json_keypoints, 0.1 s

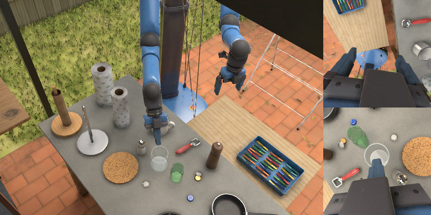R 745 -351 145, 56 -2 -82, -4 -100 0, 0. L 643 -6 277, 0 0 -100, 0 -100 0, 94. Base. Camera 1384 -567 1182, -61 21 -77, 29 96 4
{"right": {"points": [677.2, -349.0, 244.2, 745.4, -341.5, 145.2, 744.6, -361.5, 145.2]}, "left": {"points": [642.7, -5.7, 396.6, 642.7, -62.6, 276.6, 642.7, 51.4, 276.6]}, "base": [0.0, 0.0, 0.000]}

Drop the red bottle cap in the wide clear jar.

{"right": {"points": [668.8, -360.2, 243.7, 737.1, -353.4, 144.8, 735.9, -374.4, 144.7]}, "left": {"points": [642.9, -5.8, 396.3, 642.9, -62.7, 276.3, 642.9, 51.3, 276.4]}, "base": [2.4, -0.6, 0.014]}
